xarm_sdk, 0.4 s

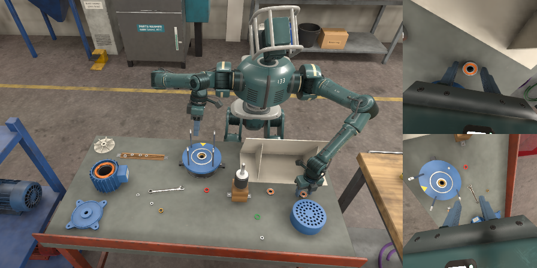R 415 -313 1088, 27 -6 -96, 96 0 27, 42. L 484 190 778, -1 0 -100, -26 97 0, 52. Base. Camera 1211 -215 1839, -72 -7 -69, -8 100 -1
right.set_servo_cartesian([414.6, -313.3, 1087.7, 164.6, 3.3, 89.2])
right.set_gripper_position(326)
left.set_servo_cartesian([483.9, 189.9, 778.3, 179.8, -0.5, -164.9])
left.set_gripper_position(399)
base.move(0.0, 0.0, 0.0)

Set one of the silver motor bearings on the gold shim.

right.set_servo_cartesian([414.4, -313.4, 1087.4, 164.6, 3.4, 89.2])
left.set_servo_cartesian([483.8, 190.0, 778.0, 179.8, 0.0, -164.9])
left.set_gripper_position(167)
